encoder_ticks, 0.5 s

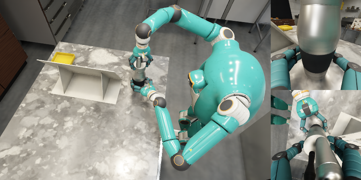R joints 113 35 -71 76 -74 100 -133, 474 -1 1133, 1 1 -100, 94 35 2, 59, tips 0 -37 145, 12 37 146, -12 40 146. L joints 45 51 -49 123 -156 30 -52, 479 -1 994, 59 -76 -26, -79 -61 -1, 71, tips 0 47 145, 12 -42 147, -12 -41 146. Torso joints 482. Base. Camera 409 697 1912, 7 -56 -82, -99 -16 2
3332,2441,1244,2909,1203,3182,537,59,0,-37,145,12,37,146,-12,40,146,2565,2623,1491,3448,279,2389,1451,71,0,47,145,12,-42,147,-12,-41,146,482,0,0,2048

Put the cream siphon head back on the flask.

3324,2440,1240,2915,1198,3174,538,44,0,-2,132,12,8,139,-12,13,140,2564,2622,1491,3446,279,2386,1452,56,0,9,137,12,-11,140,-12,-10,140,482,0,0,2048
